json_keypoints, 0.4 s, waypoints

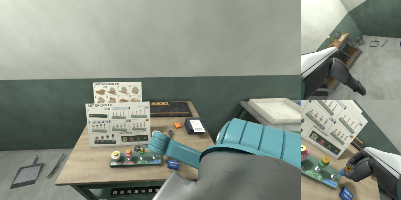R 306 -328 977, 0 0 -100, 62 -79 0, 14, tips 15 33 124, 24 62 125, 6 61 125. L 330 461 1231, 1 0 -100, -87 -50 -1, 96, tips 15 12 123, 21 -106 124, 4 -106 125. Base. Head -46 36. Camera 87 -63 1541, 56 -58 -59, -72 -70 0
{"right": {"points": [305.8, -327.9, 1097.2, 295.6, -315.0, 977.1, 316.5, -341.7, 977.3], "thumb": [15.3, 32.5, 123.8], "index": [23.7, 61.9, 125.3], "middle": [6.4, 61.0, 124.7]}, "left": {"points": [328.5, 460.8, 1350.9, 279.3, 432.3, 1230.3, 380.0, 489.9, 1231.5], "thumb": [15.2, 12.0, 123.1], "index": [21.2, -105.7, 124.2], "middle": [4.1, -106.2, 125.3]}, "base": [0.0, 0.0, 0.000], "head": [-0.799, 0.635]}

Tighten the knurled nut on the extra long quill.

{"right": {"points": [306.8, -327.9, 1097.5, 294.6, -314.2, 977.5, 318.0, -341.0, 977.4], "thumb": [15.3, 31.0, 124.0], "index": [24.1, 62.9, 125.3], "middle": [6.4, 62.1, 124.6]}, "left": {"points": [329.2, 460.2, 1350.8, 280.1, 431.7, 1230.2, 380.8, 489.3, 1231.4]}, "base": [-0.1, 0.0, 0.000], "head": [-0.796, 0.635]}
